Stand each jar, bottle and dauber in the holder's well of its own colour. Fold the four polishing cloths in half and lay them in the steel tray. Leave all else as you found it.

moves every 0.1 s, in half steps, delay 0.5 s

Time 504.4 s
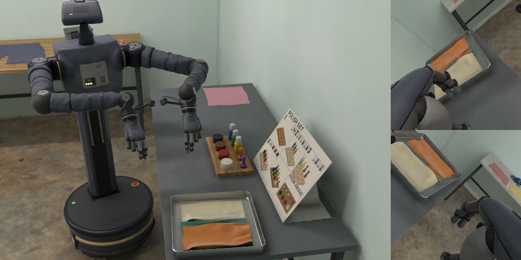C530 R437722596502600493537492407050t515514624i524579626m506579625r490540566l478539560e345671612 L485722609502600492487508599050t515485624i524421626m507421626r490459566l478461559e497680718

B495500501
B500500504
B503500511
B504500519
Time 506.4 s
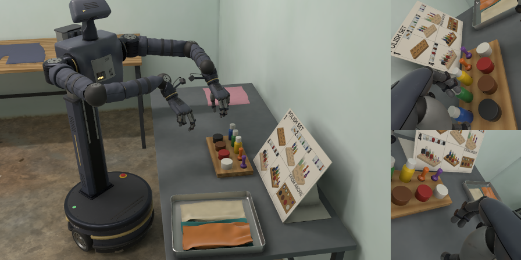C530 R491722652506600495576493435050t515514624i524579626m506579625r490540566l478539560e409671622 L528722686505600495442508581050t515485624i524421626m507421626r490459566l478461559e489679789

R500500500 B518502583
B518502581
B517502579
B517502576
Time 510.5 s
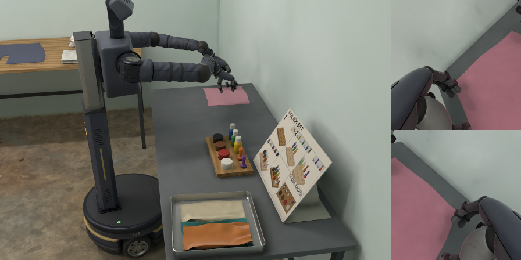C530 R543746786508600501597492521050t515514624i524579626m506579625r490540566l478539560e503683701 L538745836508600501400508503050t515485624i524421626m507421626r490459566l478461559e433690855

R506526500 L506528500
R502518500 L504518500
R502508500
hold
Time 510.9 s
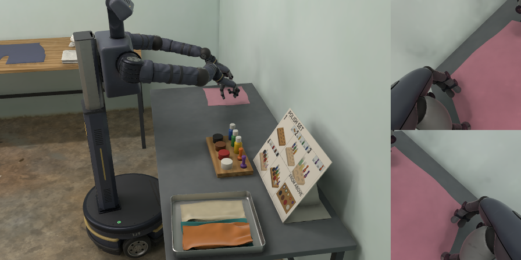C530 R546756787508600501597492521050t515514624i524579626m506579625r490540566l478539560e501689704 L542756836508600501400508503050t515485624i524420626m507421626r490459566l478461559e437693851

L500500500
hold
hold
hold
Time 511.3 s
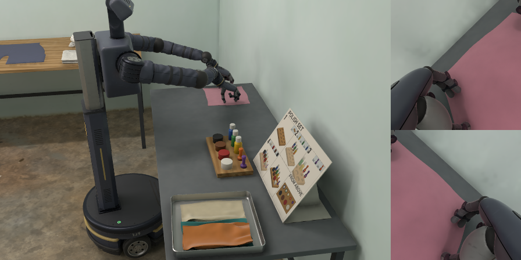C530 R547760787508600501597492521050t515514624i524579626m506579625r490540566l478539560e500692705 L543760836508600501400508503050t515485624i524420626m507421626r490459566l478461559e438696849

hold
L498500502
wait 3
R500504500 L500502500
R500512500 L500508500
R498514500 L500508498
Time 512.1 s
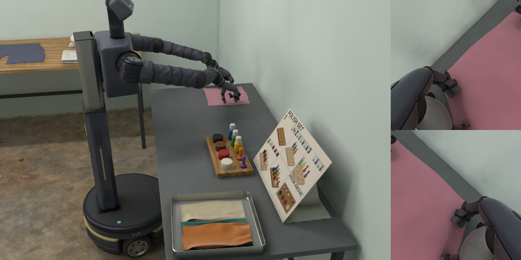C530 R547760787508600501597492521050t515514624i524579626m506579625r490540566l478539560e500692705 L542760837508600501400508503050t515485624i524421626m507421626r490459566l478461559e438696849

R498514498
L502506500
R502512498
hold
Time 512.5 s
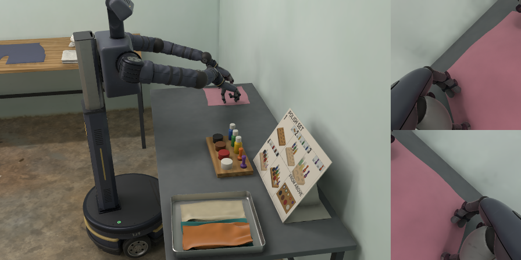C530 R547761787508600501597492521051t515514624i524579626m506579625r490540566l478539560e500692705 L542761837508600501400508503050t515485624i524421626m507421626r490459566l478461559e438696849

Rt501499501 Lt502501501
Rt501499501
L502508500
R502512498t501505500i500495500m500495500 Lt501495500i500505500m500506500
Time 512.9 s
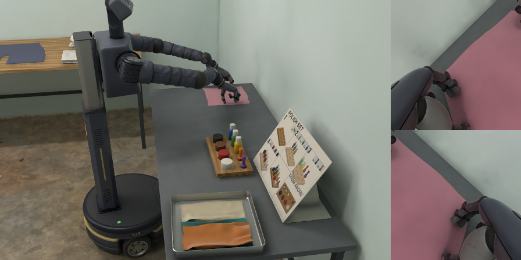C530 R547761787508600501597492521050t514515624i524579626m506579625r490540566l478539560e499692706 L542761836508600501400508503050t514485624i524421626m507421626r490459566l478461559e438696849

R506512498 L506508500
R510512499i500494500m500495500 L510508503i500506500m500506500
R514512499t501500500i500494500m500495500 L514508503t501500500i500506500m500506500
R516512499i500494500m500495500 L516508501i500506500m500506500
R516512499t500501500i500494500m500495500 L516508501i500506500m500506500
R516512499t500502500i500494500m500495500 L514506503t500498500i500506500m500506500
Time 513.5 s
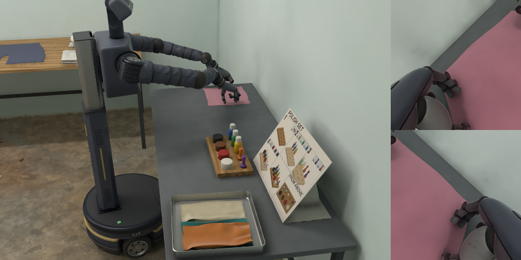C530 R547761787507600501597493522046t514515624i524576626m506576625r490540566l478539560e499692706 L542761837507600501400507503046t514485625i524424626m507425626r490459566l478461559e438696848

R514512499t500503500i500494500m500495500 L514508503t500498500i500506500m500506500
R514512499t500503500i500494500m500495500 L514508501i500506500m500506500
R516512499t500503500i500494500m500495500 L514508501t500498500i500506500m500506500
R516512499t500504500i500494500m500495500 L514508503t500498500i500506500m500506500
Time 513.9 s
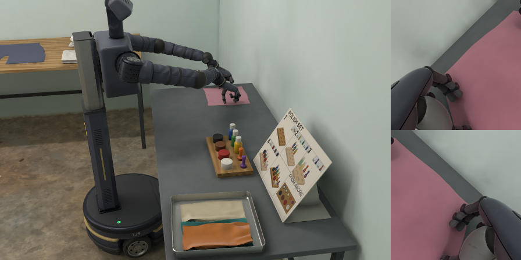C530 R549761787507600501597493522046t515509624i524569626m506570625r490540566l478539560e499692707 L544761837507600501400507503045t515491625i524431626m507432626r490459566l478461559e440696847

R516512499t500505500i500494499m500495500 L514508503t500497500i500507500m500506500
R518512499t500504500i500493499m500495500 L514508503t500497500i500507499m500506499
R518510497i500494500m500495500 L516508501i500507499m500506499
R518510497t500504500m500495500 L516508501t500496500i500506499m500506499
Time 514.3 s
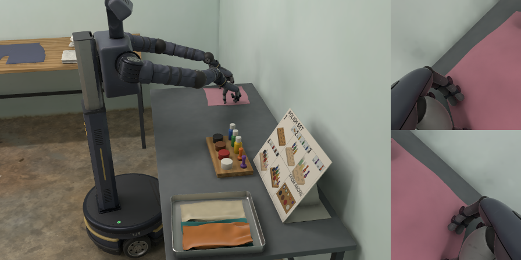C530 R551761787507600501597493521045t515503624i524561626m506564625r490540566l478539560e499693708 L546761837507600501400507503042t515496624i524439626m507440626r490459566l478461559e442696845

R518512497i500495500m500495500 L514508501i500505500m500505500
R514510499t499504500i500494499m500495500 L512508501i500504499m500504500
Rt499503500m500494500 Lt500492500i499501499m499501499
Rm500494500 Lt500484500i498503499m499504498r500500498l501500498
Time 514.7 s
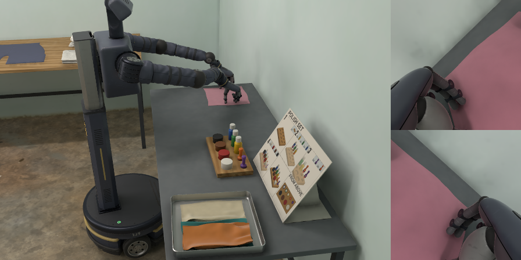C530 R553761788507600501597493522040t516501624i524553625m506557625r490540566l478539560e498693709 L548761837507600501400507503037t515499624i524447625m507448625r490459566l478461559e444697843

Rt499506500m500499499 Lt500492501i499499501m500501500r500501500l501500500
Rt499514500i499498499m499498497r500500499l501500498 Lt500484500i499504499m500505499r500500499l500500499
Rt499508501i499500500m500497499r500501500l500500499 Lt500488500i501499500m500498501r500500501l500500501
Rt500515500i499498499m499493498r500501498l500500498 Lt501480499i499503499m499502499r500500499l500500499
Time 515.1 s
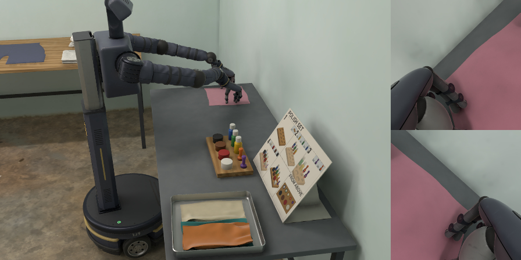C530 R554761788507600501597493521034t516500624i524547624m506551626r490540566l478539560e498693710 L550761837507600501400507503031t515498624i524453624m506453625r490459566l478461559e445697842

Rt499509500i501503501m500502501r500500501l500500501 Lt500489500i501498501m500498501r500500501l500500501
Rt500517500i500499500m500501499r500500499l501500499 Lt501483498i500502499m500503499r500500499l501500500
Rt499510500i502505502m501503502r500499501l500500501 Lt500491500i501499501m501498501r500500501l500500501
Rt500518500i500501501m500497500r500500499l501500500 Lt501484498i499502499m500502499r500500499l500500499
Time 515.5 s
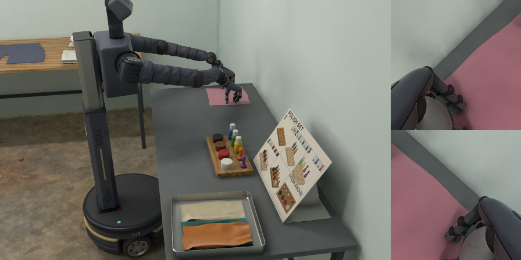C530 R554761788507600501597493521028t516502624i522542623m506547624r490540565l479539559e498693710 L550761837507600501400507503021t515492625i523455624m506456624r490460565l479461559e445697842

Rt500512500i501503501m500500501r500500501l500500501 Lt500495500i500499500m500498501r500500501l500500501
Rt500520499i499498499m500498499r500501500 Lt501486498i499501499m500502499r500500499l501500500
Rt500515500i501501501m500501501r500500501 Lt500497500i502496501m500498501r500500501l500500501
Rt501522499i500499500m500497499r500500499l500500499 L504506502t501489498i501499500m500502499r500500499l500500499
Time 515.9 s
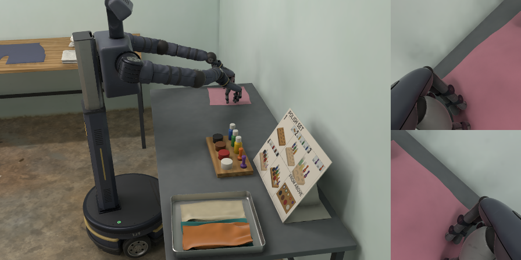C530 R554761788507600501597493521026t515504624i523544623m506546624r490540565l479539559e498693710 L550761837507600501400507503011t515482624i523455624m506456624r490460565l479461559e445697842

Rt500514499i501502501m500500501r500499500l501500500 Lt501484496i500501499m499505497r500500497l500500498
Rt501520498i499498499m499497498r500500499l500500499 Lt502479494i499503498m499507495
Rt500512499i501502500m500501500r500500501l500500501 Lm499505497r500500497l501499497
Rt501519497i499498499m500498498r500500499l500500499 Lt502484495r500500497
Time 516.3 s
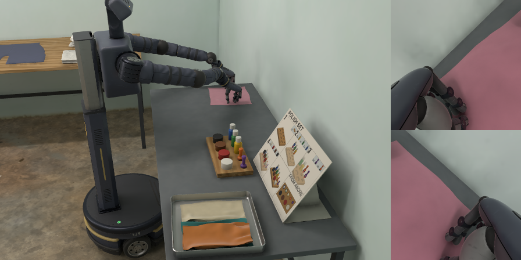C530 R554761788507600501597493521020t515509624i522543623m506545624r490541566l479539559e498693710 L550762837508600501400508503001t515473624i521459622m506456624r490460565l479461559e445697842

Rt502524495i499496498m500495497r500500497l501500497 Ll501499498
Rt502525494i498494497m499494496l501500497 Lr500500497l500500498
Rt500502501i501505502m500503502r500500502l500500502 Lt502486495l500500498
Rt500506499i500502501m500502501r500500501l500500501 Lr500499497l500500498
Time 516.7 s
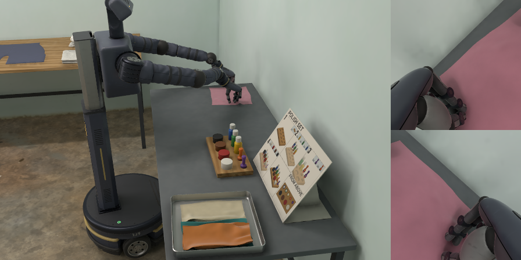C530 R554761788507600501597493521010t515518624i522543623m505543624r490540565l479539559e498693709 L550762837508600501400508503000t515466623i522459622m505459622r490460562l479461557e445697842

Rt500498502i501506503m501505503r500500501l500500501 Ll500499498
Rt500504501i501502501r500500501l500500501 L500500500l500499498
R502502498t500505499i500501500m500500501l500500501 L500496500r499499499
R500498498t500507498m499499499r500501500 L500492500t501488496i497505498m501503498
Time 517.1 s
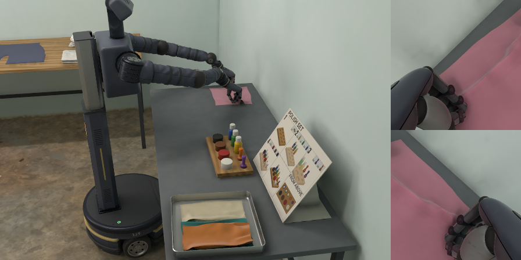C530 R555762788508600501597492521000t515532622i523543623m506541622r490540563l479539557e498693709 L550762837508600501400508503000t515464622i523457623m504459622r490460559l479460554e445697842

R500490498t500500499i501508502m500508501 L498486500t501497499i500496501m501494501r500500502l500500501
R498480500t500488501i502520502m501523501r500500501 L496480500t500511502i502480503m501477504r500501504l501502505
R496476500500500500500t500482502i502529502m500525501l500500501 L496474500t500519502i502471502m501467503r500501508l500501504
R498474500500500502500t500485501i499518500m500522500 L500474498500500502500m502478501l500501506
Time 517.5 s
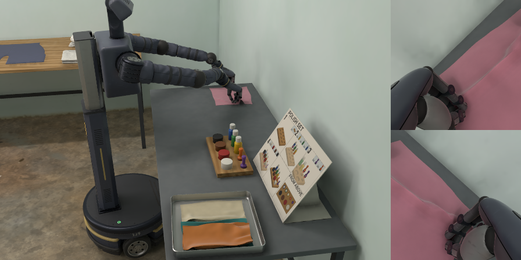C530 R555761788508600501597492521000t515533624i524547624m506545625r490540565l479539559e498693709 L550762837508600501400508503000t515464622i523456623m504459622r490459557l478459552e445697842

R502474500500500506500i499511499 L502474500500500504500i499484499m501485500
R502474500500500506500i499504499m500506500 L502476500500500506500r500500502l501501503
R502478500500500506500 L502478500500500506500l501500501
R502482500500500506500 L502480500500500506500
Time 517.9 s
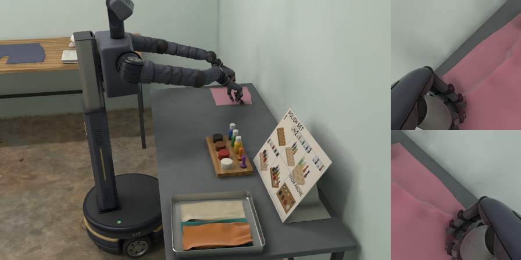C530 R555758787508600501597492521024t515526624i525565626m507564625r490540566l479539559e499691708 L550758837508600501400508503018t515472624i525440626m505438625r490460561l479460555e444695844

R502488500 L502486500
R502492500 L502492500500500502500
R500496500 L500496500500500502500
hold
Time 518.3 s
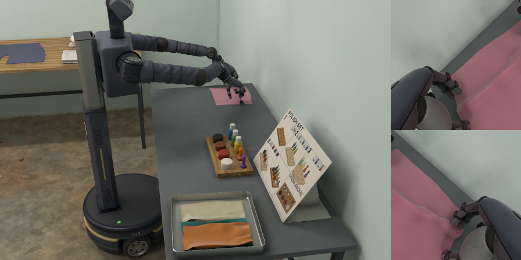C530 R555753787504600500598496521044t515518624i524576626m506576625r490540566l478539560e500689708 L550753837504600500400504503044t515482624i524424625m506424625r490460566l479461559e445692844

L500500498
hold
hold
hold
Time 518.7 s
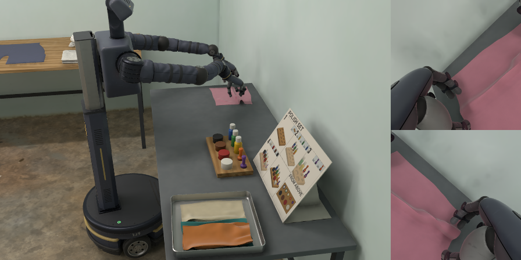C530 R555751788502600500598498521044t515517624i524576626m506576625r490540566l478539560e500688708 L550751838502600500400502503044t515483624i524424625m506424625r490460566l479461559e446691843

hold
hold
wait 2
R504502502500498502500 L502502500t500497500i500501500m500501500
R510502503 L504506498500498500500t500493499i500503499m500503499r500500499l500500499
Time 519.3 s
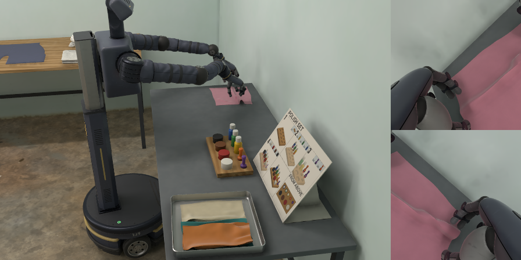C530 R555751787502600500598498521044t515517624i524576626m506576625r490540566l478539560e500688708 L550751837502600500400502503044t515483624i524424625m506424625r490460566l479461559e446691843

R516504503500496500500 L506512496500496500500t500497500i500502500m500502500r501500500l500501500
R522506504 L508516499500494500500t500501500r500500501l500500501
R524510504500496500500 L508518499r500500501l500500501
R522516504 L506520498
R514524501500498500500 L504522498
R506528500 L504524500
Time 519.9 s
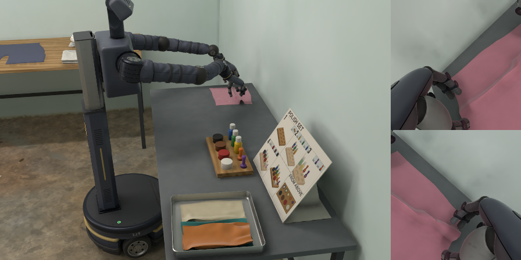C530 R557752788502600500597498523044t515517624i524576626m506576625r490540566l478539560e499688709 L551752837502600500400502501037t515478624i524426625m506426625r490460565l479461559e447692842

R504526500 L502520498
R502522500 L502516498
R500518500 L500512500
R500512500 L500508500
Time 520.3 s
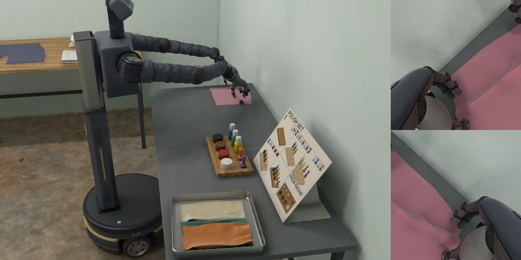C530 R561755789501600500597499525044t515517624i524576626m506576625r490540566l478539560e497690714 L552756837502600500400502500040t515481624i524426625m506426625r490460566l479461560e449694839

L500504500
hold
hold
hold
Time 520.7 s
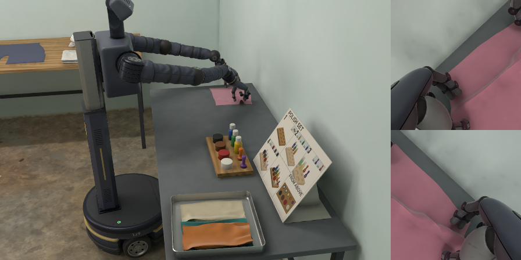C530 R562760789501600500597499525044t515517624i524576626m506576625r490540566l478539560e495692716 L553760837502600500400502500040t515481624i524426625m506426625r490460566l479461560e450695837

R500502500
R500508500
R500512500
R500510500
R498510500
hold
